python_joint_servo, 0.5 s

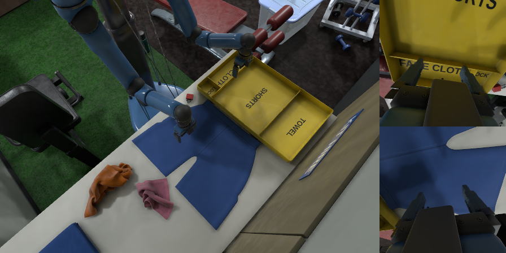R joints -7 23 88 0 -112 7, 562 -160 100, 0 0 -100, 0 -100 0, 94. L joints 15 17 98 0 -115 -15, 506 333 100, 0 0 -100, 0 -100 0, 94. Torso joints 695. Base. Camera 931 -434 1206, -32 26 -91, 70 71 -4
right.servo_j([-0.114, 0.406, 1.541, 0.000, -1.947, 0.114])
right.gripper.move(0.094)
left.servo_j([0.270, 0.288, 1.719, 0.000, -2.007, -0.270])
left.gripper.move(0.094)
torso.move(0.695)
base.move(0.000, 0.000, 0.000)

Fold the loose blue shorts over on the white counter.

right.servo_j([-0.114, 0.407, 1.540, 0.000, -1.947, 0.114])
base.move(0.072, 0.000, 0.000)
